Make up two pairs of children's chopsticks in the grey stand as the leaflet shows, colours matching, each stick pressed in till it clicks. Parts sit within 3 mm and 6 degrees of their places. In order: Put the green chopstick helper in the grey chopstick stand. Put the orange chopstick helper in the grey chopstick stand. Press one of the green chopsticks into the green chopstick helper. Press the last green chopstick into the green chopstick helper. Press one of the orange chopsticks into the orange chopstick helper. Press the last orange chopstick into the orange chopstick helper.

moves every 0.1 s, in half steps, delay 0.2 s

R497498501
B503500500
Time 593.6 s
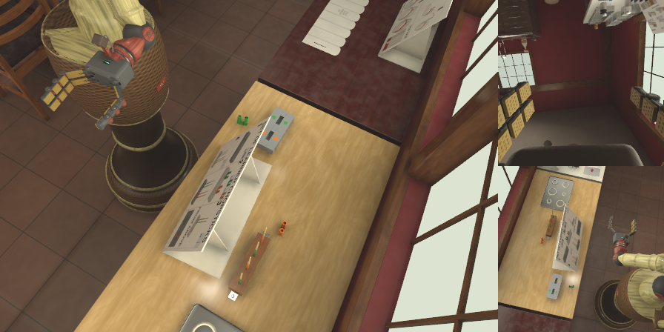C562 R415662364457507410590496457132e404575478

B509499500
B518498500
B527496500
B535495500
B541495500
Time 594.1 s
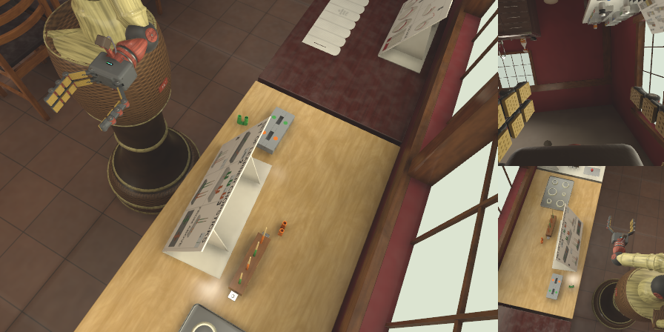C562 R419662363458507410590495457132e407575477

B545495500
B546495500
B545494500
B542495499
B537496499
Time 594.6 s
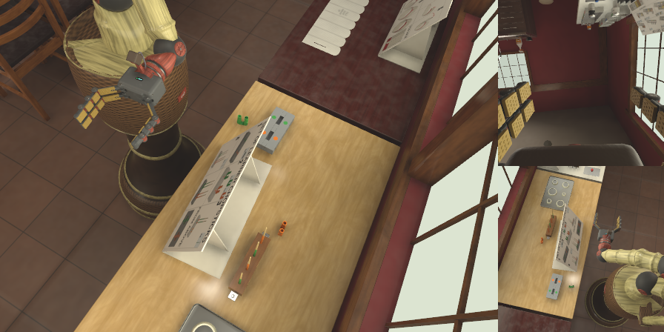C562 R438662352458507410590496457132e424575467

B529497500
B520497500
B511498500
hold
hold
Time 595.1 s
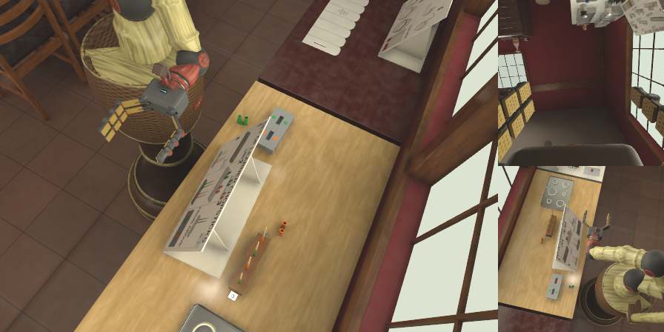C562 R451662344457507410590496457132e438575459

hold
hold
hold
hold
hold
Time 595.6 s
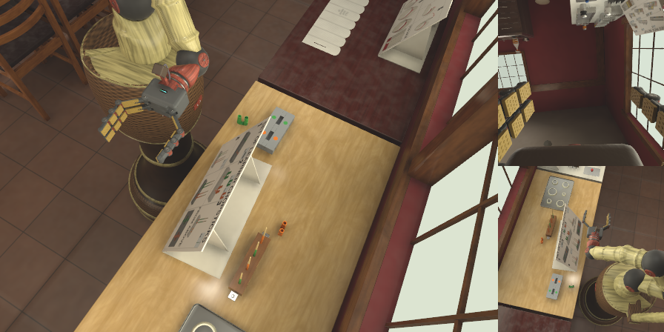C562 R451662344457507410590496457132e440575458

hold
R508514518500498489460
R520534538500496478460
R532556557499496463460
R539568566497496452500
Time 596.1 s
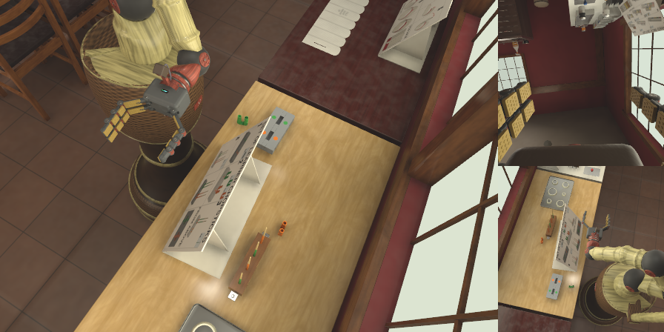C562 R453664346458509410590492458132e440575458

R543578572498498444500
R546578571499502442460
R546572569498506439460
R548566565498508437460
R546560565498510437460
